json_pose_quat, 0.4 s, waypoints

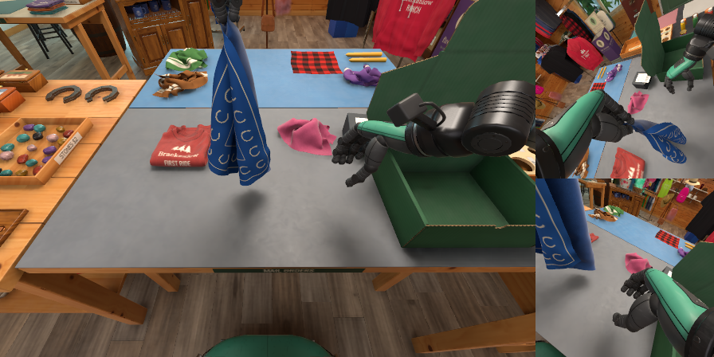R 428 -151 179, -5 34 -94, 98 17 1, 44, tips 15 18 125, 21 76 125, 4 76 125, -13 77 122, -28 79 109. L 488 50 419, 0 0 -100, -64 76 0, 0, tips 14 -36 126, 25 -47 125, 3 -50 126, -13 -47 122, -27 -49 109. Base. Head 0 43. Camera 133 0 498, 65 0 -76, 0 -100 0
{"right": {"position": [0.428, -0.151, 0.179], "rotation": [0.132, -0.632, -0.754, -0.117], "gripper": 0.044, "thumb": [0.015, 0.018, 0.125], "index": [0.021, 0.076, 0.125], "middle": [0.004, 0.076, 0.125], "ring": [-0.013, 0.077, 0.122], "little": [-0.028, 0.079, 0.109]}, "left": {"position": [0.488, 0.050, 0.419], "rotation": [0.001, -0.343, 0.939, -0.001], "gripper": 0.000, "thumb": [0.014, -0.036, 0.126], "index": [0.025, -0.047, 0.125], "middle": [0.003, -0.050, 0.126], "ring": [-0.013, -0.047, 0.122], "little": [-0.027, -0.049, 0.109]}, "base": [0.000, 0.000, 0.000], "head": [-0.001, 0.749]}

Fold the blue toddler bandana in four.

{"right": {"position": [0.437, -0.119, 0.198], "rotation": [0.219, -0.635, -0.714, -0.198], "thumb": [0.015, 0.017, 0.125], "little": [-0.028, 0.078, 0.109]}, "left": {"position": [0.489, 0.050, 0.419], "rotation": [-0.001, -0.337, 0.942, 0.003], "thumb": [0.017, -0.063, 0.115], "index": [0.019, -0.037, 0.120], "middle": [0.005, -0.043, 0.123]}, "head": [-0.008, 0.749]}
